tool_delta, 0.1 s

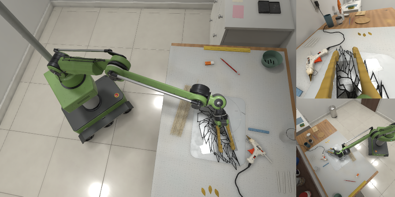R 298 1058 146, 16 49 -86, -98 -1 -19, 48. Camera 1135, -10 91 39, 99 11 0

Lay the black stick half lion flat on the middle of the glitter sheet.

R526500474500500500500
